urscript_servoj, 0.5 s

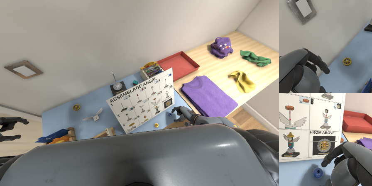R joints -59 57 4 126 -125 21 -159, 254 -267 51, 0 37 -93, 99 -15 -7, 27, tips 17 16 124, 26 76 125, 6 44 75, -13 40 67. L joints -4 144 -70 111 -132 -42 -111, 240 539 220, 1 -16 -99, -100 -1 0, 28, tips 17 -16 124, 26 -76 125, 6 -44 74, -13 -40 67. Torso joints 744. Base. Head -7 61. Camera 115 -8 681, 48 -6 -88, -12 -99 0
servoj([-1.0246, 0.9914, 0.0662, 2.1974, -2.1844, 0.3638, -2.7801]) # right
rq_move(183) # right
set_thumb([0.017, 0.016, 0.124]) # right
set_index([0.026, 0.076, 0.125]) # right
set_middle([0.006, 0.044, 0.075]) # right
set_ring([-0.013, 0.040, 0.067]) # right
servoj([-0.0628, 2.5130, -1.2264, 1.9370, -2.3005, -0.7352, -1.9301]) # left
rq_move(182) # left
set_thumb([0.017, -0.016, 0.124]) # left
set_index([0.026, -0.076, 0.125]) # left
set_middle([0.006, -0.044, 0.074]) # left
set_ring([-0.013, -0.040, 0.067]) # left
set_torso([0.744])
set_base([0.000, 0.000, 0.0000])
set_head([-0.1175, 1.0678])

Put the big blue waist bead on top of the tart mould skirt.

servoj([-0.8848, 1.0137, -0.0419, 2.1281, -2.2970, 0.3666, -2.6516]) # right
rq_move(182) # right
set_middle([0.006, 0.044, 0.076]) # right
servoj([-0.0624, 2.5093, -1.2272, 1.9366, -2.2993, -0.7328, -1.9327]) # left
set_middle([0.006, -0.044, 0.075]) # left
set_ring([-0.013, -0.040, 0.066]) # left
set_torso([0.746])
set_base([0.000, 0.000, 0.0003])
